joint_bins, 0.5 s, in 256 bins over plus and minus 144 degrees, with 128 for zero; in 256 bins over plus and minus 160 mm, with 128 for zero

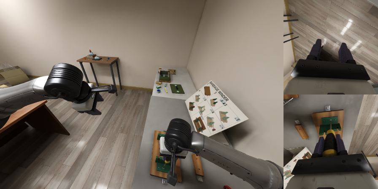R joints 88 16 -85 105 -90 95 -113, 442 19 193, 0 0 -100, -38 93 0, 30. L joints 121 73 -90 129 -87 100 -5, 404 352 369, 39 13 -91, -78 -48 -40, 52. Torso joints 350. Base. Head 29 37. Camera 236 42 653, 70 38 -60, 48 -88 0

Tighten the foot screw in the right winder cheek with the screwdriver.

128 128 128 128 128 128 175 0 128 128 128 128 128 128 128 141 128 128 128 128 128 128
